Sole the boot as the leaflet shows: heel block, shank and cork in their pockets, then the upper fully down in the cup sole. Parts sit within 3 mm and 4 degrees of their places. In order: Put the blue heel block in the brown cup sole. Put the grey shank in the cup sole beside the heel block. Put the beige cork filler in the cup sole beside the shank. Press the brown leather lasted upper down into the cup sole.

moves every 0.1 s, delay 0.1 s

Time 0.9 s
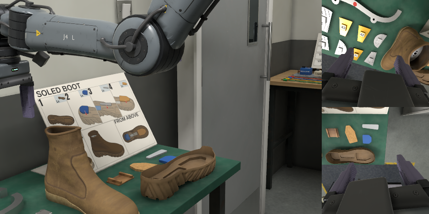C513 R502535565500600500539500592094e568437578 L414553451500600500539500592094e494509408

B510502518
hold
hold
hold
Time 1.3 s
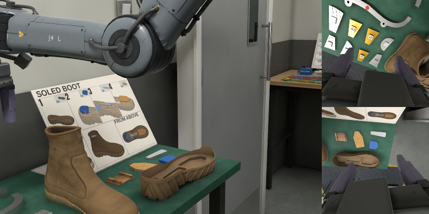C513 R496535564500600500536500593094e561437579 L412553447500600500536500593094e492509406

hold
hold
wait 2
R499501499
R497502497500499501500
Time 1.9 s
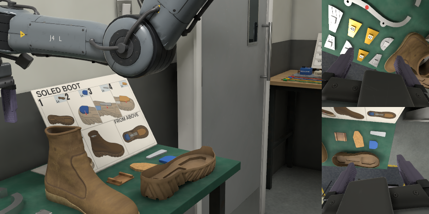C513 R496535563500600500536500593094e561437579 L412553447500600500536500593094e492509406

R494504495499498502500
R492507492499498503500
R490509490499498504500e498509500
R487510487498497506500e500514500
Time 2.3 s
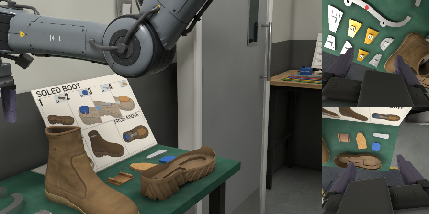C513 R492538560496600499533503594094e560439579 L412553447500600500536500593094e492509406

R485511485498496507500e500515501
R483512482498496508500e498515500
R481513479497496509500e498516499
R480513478497497509500e499516499
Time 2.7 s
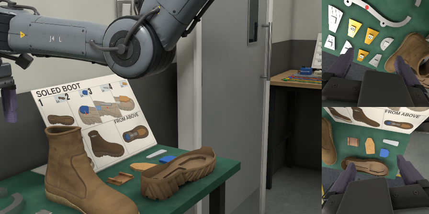C513 R485544552484599495527509596094e560446578 L412553447500600500536500593094e492509406

R479513477497497510500e501519499
R478513475496498511500e503522499
R478512474496499512500e503523498
R477510474496500513500e504525497
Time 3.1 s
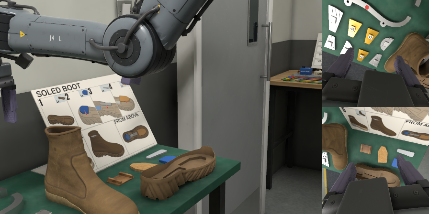C513 R475549542469594489522518596094e559455577 L412553447500600500536500593094e492509406

R478509475496501513500e505527496
R479508478496503513500e507527496
R480507481496505513500e509528495
R481505484497507513500e511528494
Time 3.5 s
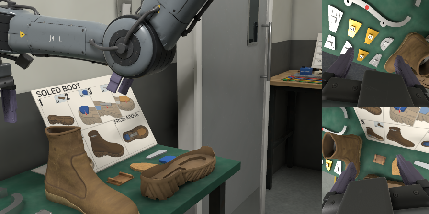C513 R466553532451586486521528594094e562467575 L412553447500600500536500593094e492509406

R484504488497508513500e513528493
R487503493497510512500e516528493
R490503500498513511500e517528492
R493504504499514510500e518527491
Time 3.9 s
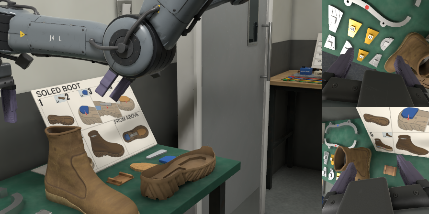C513 R459554529435576492530535589094e568479572 L412553447500600500536500593094e492509406

R498504505499516508500e518527489
R501502502499519506500e517531484
R497496500500522506500e512536478
R485484506500526506500e505540470
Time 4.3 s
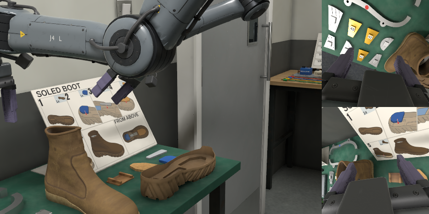C513 R458555530428569511550540577094e575493565 L412553447500600500536500593094e492509406

R476474520499528507500e497540464
R477473533497529505500e494537462
R488482541495529501500e493533462
R502495542492528498500e494529461
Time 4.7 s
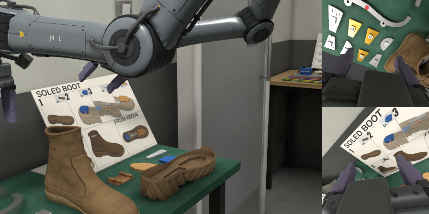C513 R451545543435566537575547547094e573509549 L412553447500600500536500593094e492509406

R516509539490528494500e497525462
R528520533487527491500e498521462
R537529525484525489500e500518463
R544536516482523488500e501516465
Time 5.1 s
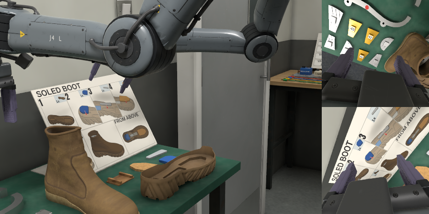C513 R462553558461581543591541504094e573520531 L412553447500600500536500593094e492509406

R548541507481521487500e502514466
R548541499481519488500e503511468
R546539493482517490500e503508471
R543535491483515492500e503506474
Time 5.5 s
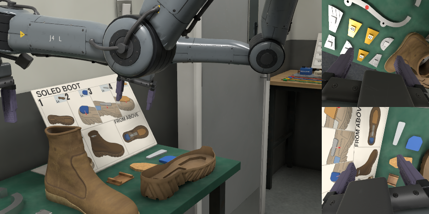C513 R484571558487596524592521468094e574525516 L412553447500600500536500593094e492509406

R538531491485514494500e502504477
R532526493488512495500
R527522494491511496500
R523519496493510497500
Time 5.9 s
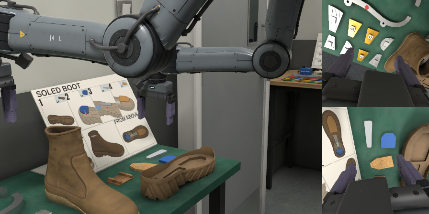C513 R499583555497600507585506448094e576527506 L412553447500600500536500593094e492509406

R519516497495508498500
R514512498496506499500
R510508498498504499500
R506504499499502499500
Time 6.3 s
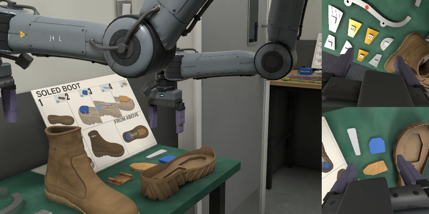C513 R506589553499600500580501440094e576527502 L412553447500600500536500593094e492509406

hold
hold
R499500500
hold
R500502500500500500474
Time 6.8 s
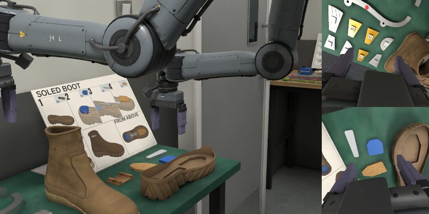C513 R506589553500600500579500439094e577527502 L412553447500600500536500593094e492509406

R500509500
R500518500
R500522500500501500500e486499490
R500523500
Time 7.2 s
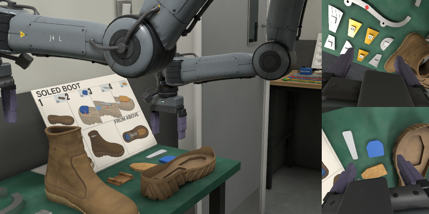C513 R506596553500600500579500439080e573527499 L412553447500600500536500593094e492509406

R500517500
R501510500
R501505500
R500503500
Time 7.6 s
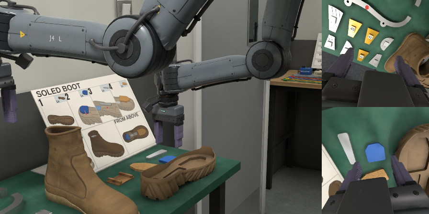C513 R506601553500600500579500438068e570527497 L412553447500600500536500593094e492509406

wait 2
R500500500
hold
R500502500
R500508500
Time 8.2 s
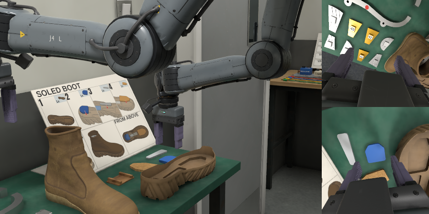C513 R506602553500600500579500438068e570527497 L412553447500600500536500593094e492509406

R500515499
R500521499
R500522500
R500518500
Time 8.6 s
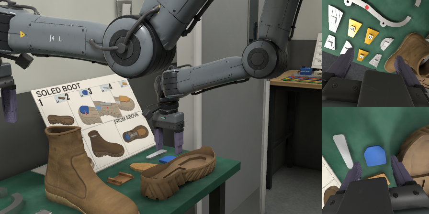C513 R506609553500600500579500439068e566526496 L412553447500600500536500593094e492509406

R499512500
R500507500
R500504500
R500502500
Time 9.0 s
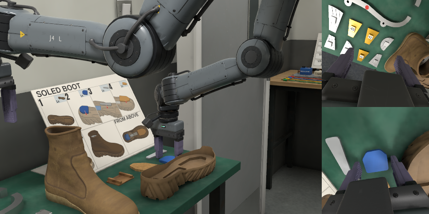C513 R506614553500600500579500439068e564525496 L412553447500600500536500593094e492509406

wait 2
R500500500500500500460
R500500500500500500460
R500500500500500500460
hold
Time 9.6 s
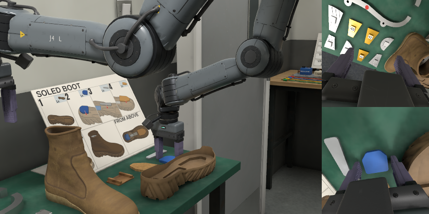C513 R506614553500600500579500439066e564525496 L412553447500600500536500593094e492509406

R500500500500500500460
R500500500500500500490
R500500500500500500490
R500500501500500500490
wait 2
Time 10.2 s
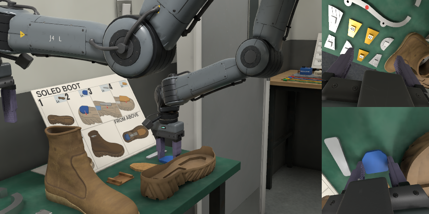C513 R506614553500600500579500439052e564525496 L412553447500600500536500593094e492509406

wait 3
R500490500
R500478498500499500500
R499468492500494500500
R498464484500486500500
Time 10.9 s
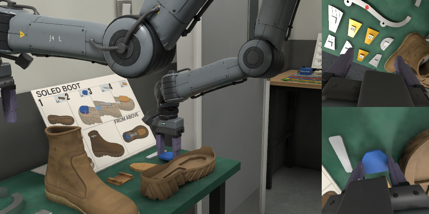C513 R506608553500600500580500440053e568526495 L412553447500600500536500593094e492509406

R497472479500471500500
R497483476500457499500
R497491472499450499500
R496494469499449500500
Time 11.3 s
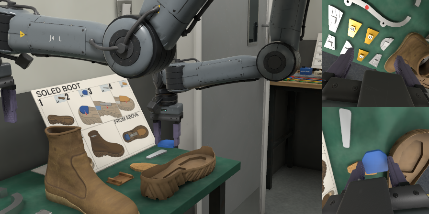C513 R505597543500600501599500486053e580528497 L412553447500600500536500593094e492509406

R495496465499449500500
R494497463500449500500
R494499461500450500500
R494500460499450500500
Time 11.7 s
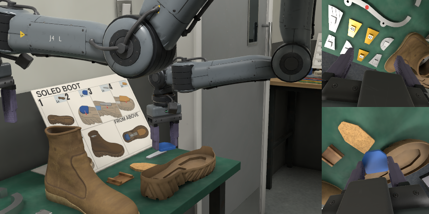C513 R502595528500600501580499560053e587528496 L412553447500600500536500593094e492509406

R495500465499450500500
R496500471499450500500
R496501474500450500500
R495502473500450500500
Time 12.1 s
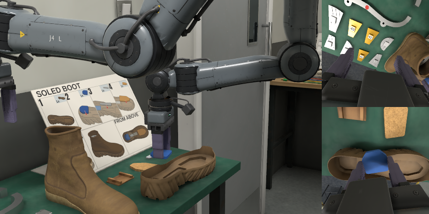C513 R500595513500600500515500599053e588528497 L412553447500600500536500593094e492509406

R496502472499450500500
R496502472499451500500
R496502474500458500500
R496502479500466500500
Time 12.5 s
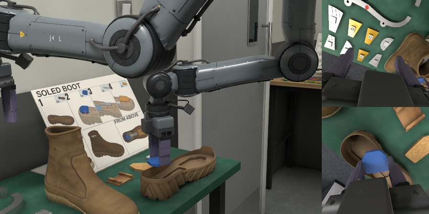C513 R498596501500600500443500582053e587528500 L412553447500600500536500593094e492509406

R498501486499477500500
R499501491499486500500
R499500495500492500500
R499500497500496500500
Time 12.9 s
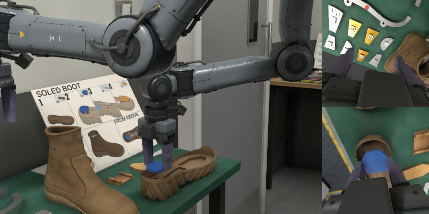C513 R497597495500600500420500560053e585528500 L412553447500600500536500593094e492509406

hold
hold
hold
R500506500
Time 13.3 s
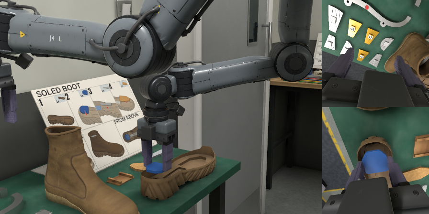C513 R497597494500600500419500558052e585528500 L412553447500600500536500593094e492509406

R500512499
R500514500
R500514500
R500512500
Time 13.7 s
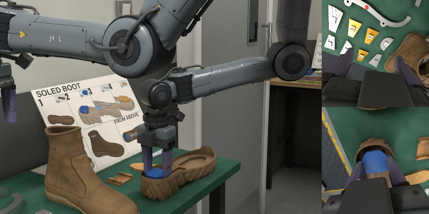C513 R497603494500600500419500558052e583528503 L412553447500600500536500593094e492509406

R500510501
R500507500
R500505500
R500504500
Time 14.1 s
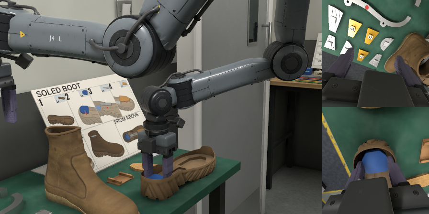C513 R497606494500600500419500558052e583528504 L412553447500600500536500593094e492509406

R500503500
R501502500
R501502500
R500502500
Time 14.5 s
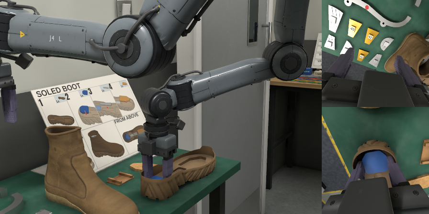C513 R497607494500600500419500558052e582528505 L412553447500600500536500593094e492509406

R500502500500500500510
R500501500500500500503
hold
hold
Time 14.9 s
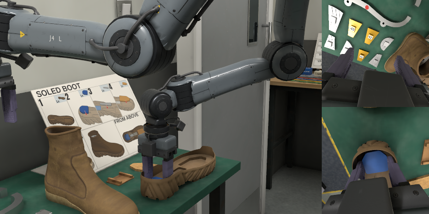C513 R497608494500600500419500558054e582528505 L412553447500600500536500593094e492509406

hold
hold
hold
R500500500500500500490
hold
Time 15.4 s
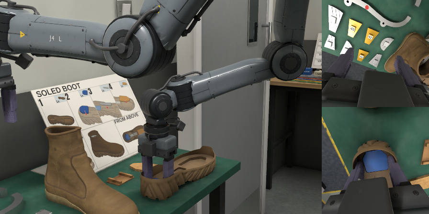C513 R497608494500600500419500558049e582528505 L412553447500600500536500593094e492509406

hold
hold
R500495500
R500486500
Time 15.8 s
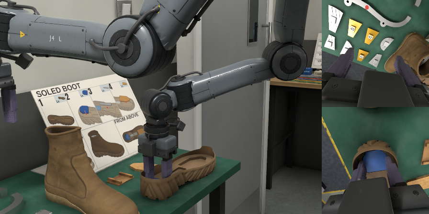C513 R497607494500600500419500558045e582528504 L412553447500600500536500593094e492509406

R499475504500500500492
R499465511
R499468526500501500500
R499485544500502499500
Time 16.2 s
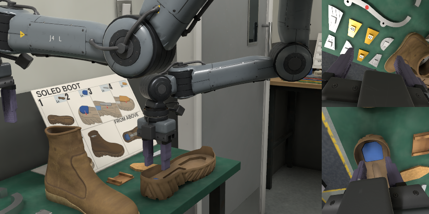C513 R497594500499600500419500559037e585528499 L412553446500600500536500593094e492509406

R498497555
R498501558501501500500
R498504557501502500500
R499506557
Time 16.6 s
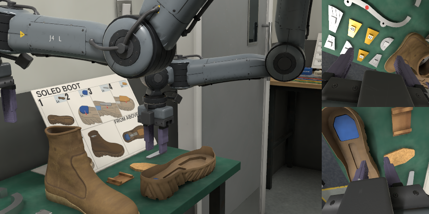C513 R496594525500600500421500561037e580528502 L412553447500600500536500593094e492509406

R498507557500501500500
R498509557500501500500
R498510556501502500500
R498510555
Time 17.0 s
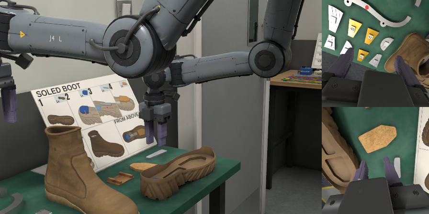C513 R496598550500600500422500562037e573526513 L412553447500600500536500593094e492509406

R499509548500501500500
R499507536500501500500
R499506523
R500504514
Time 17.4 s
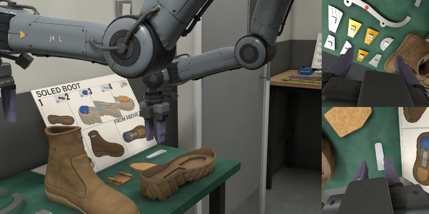C513 R495602566501600500423501563037e567522524 L412553447500600500536500593094e492509406

R500502508
R500501505
hold
R499500500500501501500
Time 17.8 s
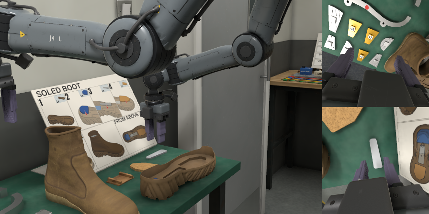C513 R496602569501600500423500563037e567521526 L412553447500600500536500593094e492509406

hold
R500500500500500500500
hold
R500504500
R500512499
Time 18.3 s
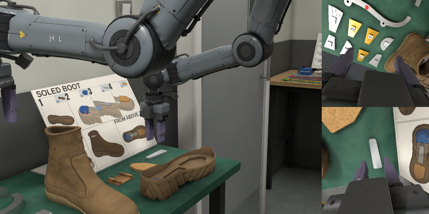C513 R495602569500600500423500564037e567521526 L412553447500600500536500593094e492509406

R500519499
R499522500
R500520500
R500514500
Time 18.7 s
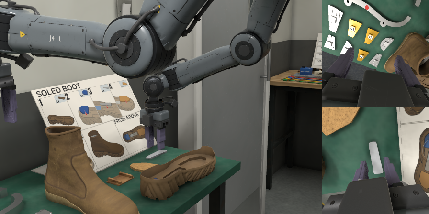C513 R495611569500600500423500564037e564519529 L412553447500600500536500593094e492509406

R500510500
R500506500
R500503500
hold
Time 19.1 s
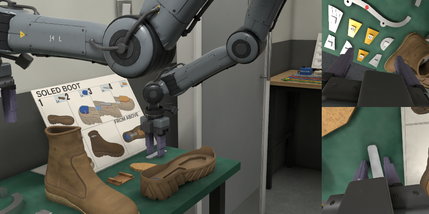C513 R495615569500600500423500564037e563518530 L412553447500600500536500593094e492509406

hold
R500499500500501500463
hold
hold
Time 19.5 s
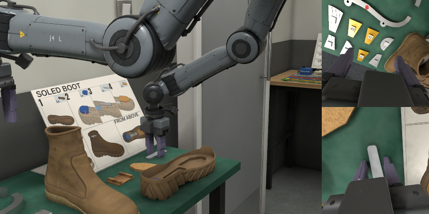C513 R495615569500600500423500564037e563519529 L412553447500600500536500593094e492509406

hold
hold
hold
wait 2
R500491500
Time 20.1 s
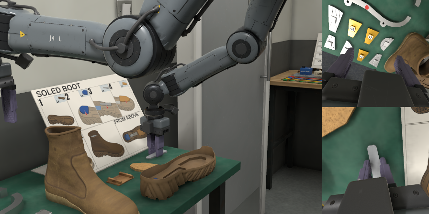C513 R495615569500600500423500564023e563519529 L412553447500600500536500593094e492509406

R500480498
R502468491500499500500
R504462481
R509469467500499499500
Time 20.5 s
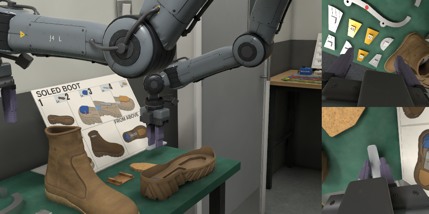C513 R496602565499600500423499564023e569522523 L412553447500600500536500593094e492509406

R512480455500498499500
R513490449
R513495447499498499500
R512499447
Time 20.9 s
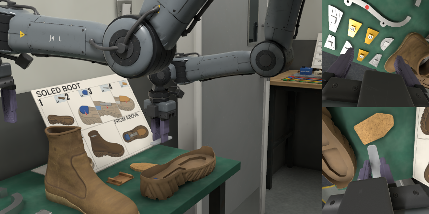C513 R501595544500600501421500562023e578527507 L412553447500600500536500593094e492509406

R512501446500498500500
R513503447500498500500
R513504450499498500500
R510503460499498500500
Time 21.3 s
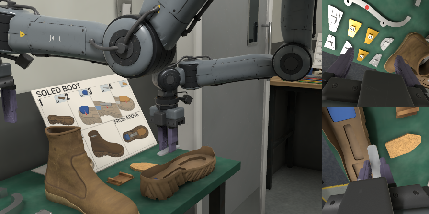C513 R506596521500600501420500560023e590528500 L412553447500600500536500593094e492509406

R507502470
R504502481
R502501489
R501501495
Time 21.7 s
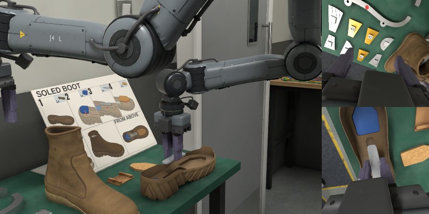C513 R508597511500600500419500559023e594527500 L412553447500600500536500593094e492509406

R501501497
hold
R500500499
hold
hold
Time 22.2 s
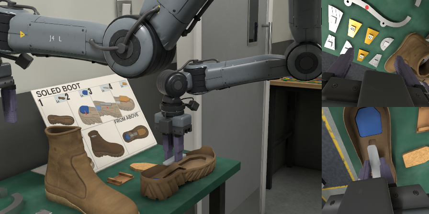C513 R508597510500600500419500559023e594527500 L412553447500600500536500593094e492509406

R500505500
R499511500
R499513500
R500513500
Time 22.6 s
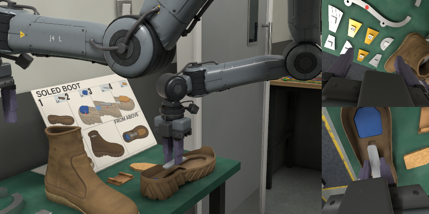C513 R508601510500600500419500559023e593527503 L412553447500600500536500593094e492509406

R500511500
R500509500
R500507500
R500505500
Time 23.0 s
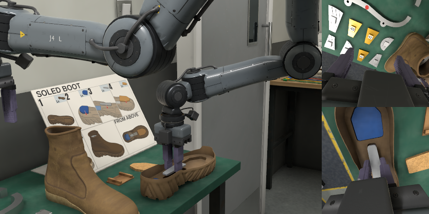C513 R508606510500600500419500559023e593527506 L412553447500600500536500593094e492509406

R500503500
R500503500
R500503500
R500502500
